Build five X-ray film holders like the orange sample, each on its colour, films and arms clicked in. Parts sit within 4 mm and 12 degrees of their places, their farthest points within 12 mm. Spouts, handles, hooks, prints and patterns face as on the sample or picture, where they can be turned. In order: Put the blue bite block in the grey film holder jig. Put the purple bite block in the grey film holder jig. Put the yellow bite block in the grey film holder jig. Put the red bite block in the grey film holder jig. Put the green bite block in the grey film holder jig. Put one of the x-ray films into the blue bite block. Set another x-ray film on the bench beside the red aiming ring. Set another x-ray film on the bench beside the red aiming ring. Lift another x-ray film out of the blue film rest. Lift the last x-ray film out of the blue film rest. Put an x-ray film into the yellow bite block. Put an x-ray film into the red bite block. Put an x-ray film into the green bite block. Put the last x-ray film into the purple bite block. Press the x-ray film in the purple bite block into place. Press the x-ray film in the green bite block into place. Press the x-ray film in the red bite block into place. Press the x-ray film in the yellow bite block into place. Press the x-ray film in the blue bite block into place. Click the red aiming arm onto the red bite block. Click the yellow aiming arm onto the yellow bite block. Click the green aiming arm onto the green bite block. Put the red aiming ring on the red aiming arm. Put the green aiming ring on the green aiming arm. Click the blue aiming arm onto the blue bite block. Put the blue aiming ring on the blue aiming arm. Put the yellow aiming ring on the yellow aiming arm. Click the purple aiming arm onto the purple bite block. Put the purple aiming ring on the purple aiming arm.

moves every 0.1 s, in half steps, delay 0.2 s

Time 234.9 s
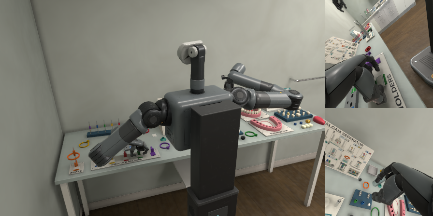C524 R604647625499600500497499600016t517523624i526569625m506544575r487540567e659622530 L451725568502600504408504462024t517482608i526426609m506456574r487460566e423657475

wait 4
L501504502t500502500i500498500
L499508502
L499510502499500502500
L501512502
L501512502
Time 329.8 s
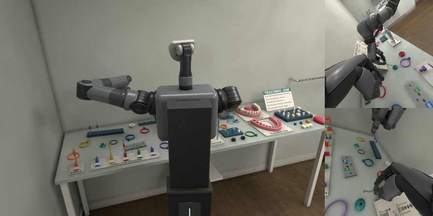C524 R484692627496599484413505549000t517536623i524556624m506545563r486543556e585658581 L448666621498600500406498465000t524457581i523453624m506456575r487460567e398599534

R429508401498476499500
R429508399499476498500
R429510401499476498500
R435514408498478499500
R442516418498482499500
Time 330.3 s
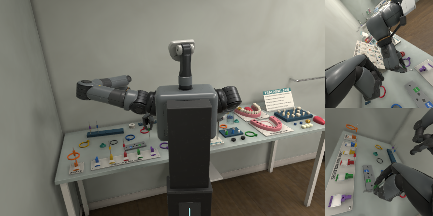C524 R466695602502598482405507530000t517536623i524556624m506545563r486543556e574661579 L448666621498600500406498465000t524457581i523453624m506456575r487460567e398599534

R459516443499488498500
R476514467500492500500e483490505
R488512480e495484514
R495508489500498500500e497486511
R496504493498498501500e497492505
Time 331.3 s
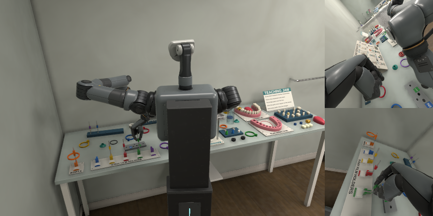C524 R451700581506598481401509514000t517536623i524556624m506545563r486543556e562658579 L447666621498600500406498465000t524457581i523453624m506456575r487460567e398599534

hold
R498502501505498503500
R494506502508498506500
R494506502508498506500
R494506502505498505500
R496504501503500503500
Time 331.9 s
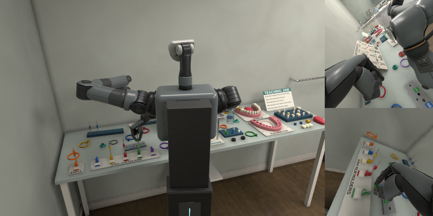C524 R450701582504599485401506513000t517536623i524556624m506545563r486543556e562659579 L447666621498600500406498465000t524457581i523453624m506456575r487460567e398599534

R498502501503500503500
hold
hold
R500500500
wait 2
R500502500
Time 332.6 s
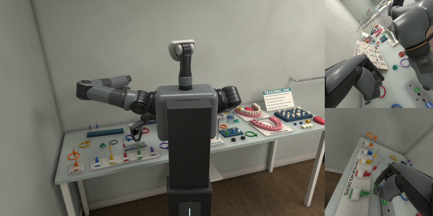C524 R449702582501599488401503513000t517536623i524556624m506545563r486543556e562659578 L448666621498600500406498465000t524457581i523453624m506456575r487460567e398599534

R499504498502500499500
R501508498
R502508499
R500508500
R500506500
hold
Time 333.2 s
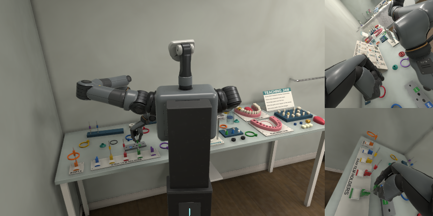C524 R449704582502599489401503513000t517536623i524556624m506545563r486543556e562660578 L447666621498600500406498465000t524457581i523453624m506456575r487460567e398599534

hold
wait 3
R500504500
R500506500
R499508498
R501510498
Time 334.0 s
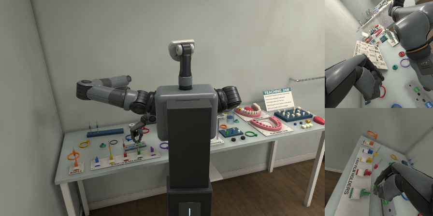C524 R449705582502599489401503513000t517536623i524556624m506545563r486543556e562660578 L448666621498600500406498465000t524457581i523453624m506456575r487460567e398599534

R501512498
R503514495
R502516493
R504520491
R504522491
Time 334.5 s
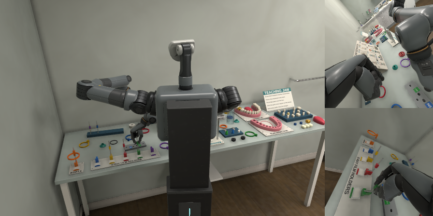C524 R449706582501599489401502513000t516537623i524556624m506545563r486543556e562661577 L448666621498600500406498465000t524457581i523453624m506456575r487460567e398599534

R502520493
hold
R503514497t509523490i498479490
R502508501
R501502504
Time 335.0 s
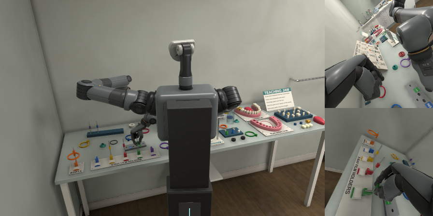C524 R449708581501599489401502513000t515537623i524556624m506545563r486543556e563661577 L448666621498600500406498465000t524457581i523453624m506456575r487460567e398599534

R501502504
hold
hold
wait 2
Rt504512496i499489495
Rt499500500i500499500
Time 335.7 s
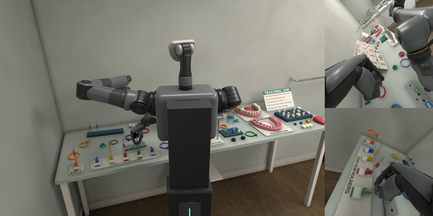C524 R449708582501599489401503512000t516537623i524557624m506545563r486543556e562661577 L447666621498600500406498465000t524457581i523453624m506456575r487460567e398599534

Rt500499500i500501500
Rt500499500i500501500
R500502500t501498500i500502500
Rt501498500i500502500
Rt501493500i501507500m500499504r500499504
Rm500498507r500497506
Rm500499508r500498507
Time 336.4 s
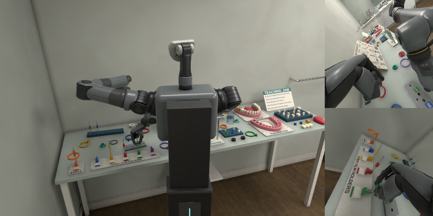C524 R449708582502599489401503513002t516534623i525560625m506545563r486543556e562661577 L447666621498600500406498465000t524457581i523453624m506456575r487460567e398599534

Rm500500507r500499506
Rm500501505r500500505
hold
Rm500500502
hold
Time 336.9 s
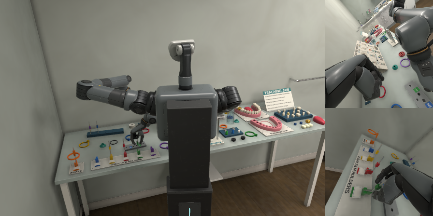C524 R449708582502599489401503513011t516528623i525566625m506544573r487540565e562661577 L448666621498600500406498465000t524457581i523453624m506456575r487460567e398599534

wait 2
Le497516497
Le494530493
Le492542494
L498498501e492552494
Le494560491
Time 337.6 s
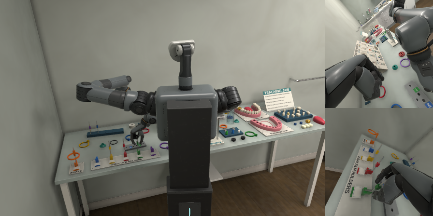C524 R449708582501599489401503513011t516527623i525566625m506544575r487540566e562661577 L448666621498600500406498465000t524457581i523453624m506456575r487460567e397602534

Le498570492
Le501580496
L500498500e506610498
Le515606502
L498500501e521590507
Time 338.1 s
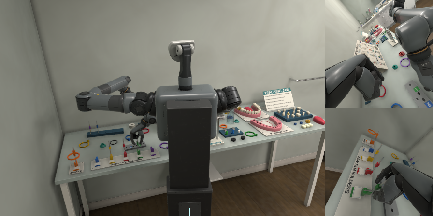C524 R449708582501599489401503513011t516527623i525566625m506544575r487540566e562661577 L448666621498600500406498465000t524457581i523453624m506456575r487460567e396618532

Le526586512
L502498501501500502500e533586516
Le535576515
L500500500
L500500500500500500500
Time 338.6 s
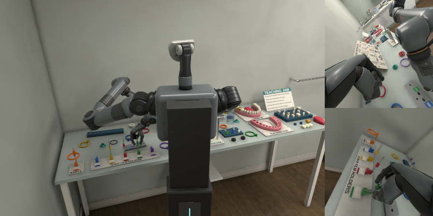C524 R449708582502599489401503513011t516527623i525566625m506544575r487540566e562661577 L447666621499600500406499465000t524457581i523453624m506456575r487460567e402644535

hold
hold
hold
Lt500499501i500497501
Lt499499512i501484504
Lt497514534i503464504
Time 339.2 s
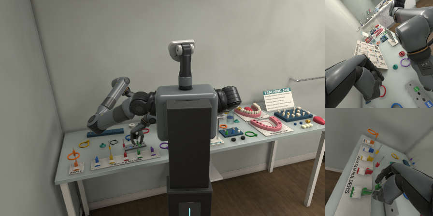C524 R449708582502599489401503513011t516527623i525566625m506544575r487540566e562661577 L447666621498600500406499465000t524457581i523453624m506456575r487460567e405649536

Lt494542542i504456502
Lt494553529i504456497
Lt496544510i503470495
hold
Lt500509498
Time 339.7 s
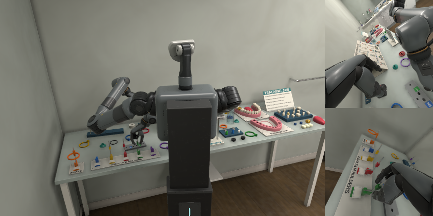C524 R449708582502599489401503513011t516527623i525566625m506544575r487540566e562661577 L448666621498600500406498465040t518489624i527410628m506456575r487460567e405649536

hold
hold
R500464500 Lt500490501i500504501
R502428501 Li499510501
R505426503 Lt500489501i499511501
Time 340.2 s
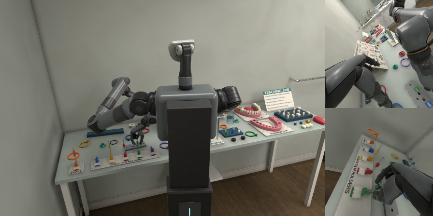C524 R450707582502599488401503513011t516527623i525566625m506544575r487540566e562661577 L448666621498600500406498465070t517512622i529395624m506456575r487460567e405649536

R509438502500502500500 Lt500489500i499512500
R516428504500506500500 Lt500487500i499512500
R526410505500508500500 Lt500487500i499512500
R542400509500512500500 Lt500486500i499512500
R556400514500516500500e539466531 Lt500488500i499512500
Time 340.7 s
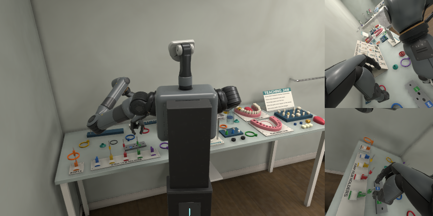C524 R452686582501599489401502516011t516527623i525566625m506544575r487540566e564657581 L447666621498600500406499465042t517493623i527413625m506456575r487460567e405649536

R572416522500522500500e555472526 Lt500490500i499512500
R587438530502526499500 Lt500493500i499511500
R604468538501530498500 Lt500494500i500506500
R614488546499534498500 Lt500499500i500505499
R619498550499536498500 Lt501486497i499517495m500500498r500500498
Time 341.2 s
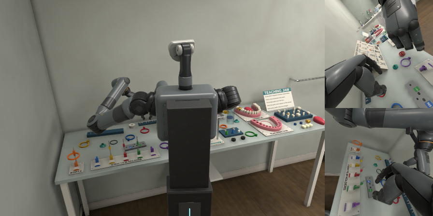C524 R471665588498600490406501534011t516527623i525566625m506544575r487540566e577651587 L447666621499600500406499465018t517478624i526431625m506456575r487460567e405649536

R624502551501536498500 Lt500498500i500501500m500501500r500500499
R624504551501536498500 Lt500491498i499507498m500500499
R621504550501536498500 Lt500505501i501492502m500500501r500500501
R621502550501536498500 Lt499504501
R622502552501536498500
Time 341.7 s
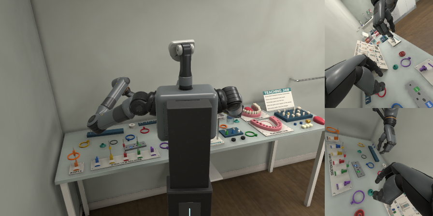C524 R503664601495600492423501563011t516527623i525566625m506544575r487540566e604655579 L448666621499600500406499465004t517469622i525440623m506456574r487460566e405649536

R624504551501536498500 Li500497501
R624504551501538498500 L501504504
R623504549499538498500 L502522522500498500500
R623504547499536498500 L502542545500496500500
R625504539501538498500 L504564567499494498500
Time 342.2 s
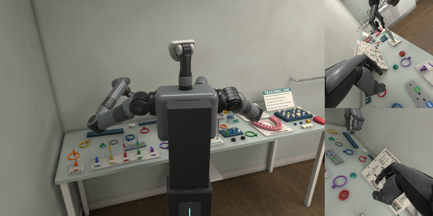C524 R537664615493600496449500586011t516527623i525566625m506544575r487540566e626654563 L448667622498600500406498465013t516474624i525433625m506456575r487460567e405649536

R626502528501540498500 L504578582501492498500
R626502513501542498500 L506586590502492499500
R629502502501544496500 L507590593502492499500
R631502495501544496500 L507590593502490499500
R631502493501544496500 L507590593504490499500
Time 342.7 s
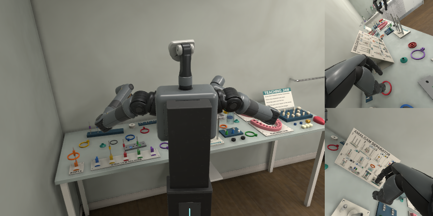C524 R571664622493600499484500599011t516527623i525566625m506544575r487540566e640649543 L448687642500600499409499459013t516474624i525433625m506456575r487460567e411653548

R631502493499546496500 L506588590504492499500
R631504493499546496500 L505582579502492499500
R631504493499546496500 L504564559502494499500
R631504493501546496500 L504542536
R626506492501544496500 L501524520502498499500
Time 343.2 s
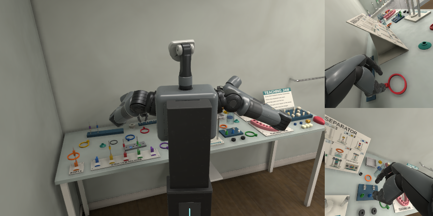C524 R606665621496600501525500597011t516527623i525566625m506544575r487540566e645647522 L449710665501600499412501452013t516474624i525433625m506456575r487460567e427656568

R618514493499540498500 L501516512502498499500
R601532497499534498500 L500510508
R583552502499528496500 L500506506
R564570505499522496500
R547584506499518498500
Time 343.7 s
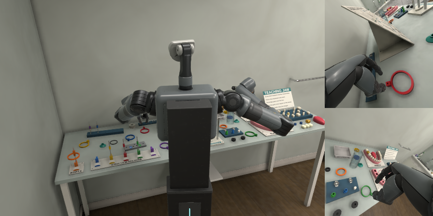C524 R637669619498600502558499581011t516527623i525566625m506544575r487540566e643649513 L450715670502600501413502451013t516474624i525433625m506456575r487460567e434655574

R541590505501514498500
R539590506501512498500
R538590508500512500500
R538590508500514500500e486522508
R537590506499512498500e486520510
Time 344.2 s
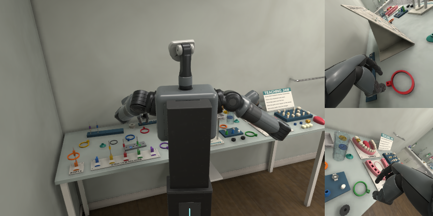C524 R650692621500600502570499572011t516527623i525566625m506544575r487540566e640654512 L450716670501600501413502451013t516474624i525433625m506456575r487460567e434655574

R535582507501510498500e485522512
R524560506502508499500
R515540502500506500500
R509524502500504500500
R506518500
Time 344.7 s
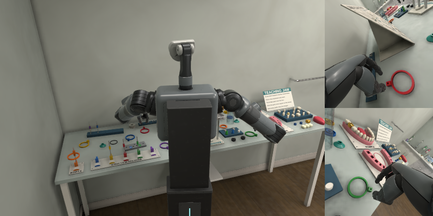C524 R659713623500600502576499565011t516527623i525566625m506544575r487540566e636660515 L450716670501600501413502451013t516474624i525433625m506456575r487460567e434654574

R506510500501502498500
hold
R500502500
hold
hold
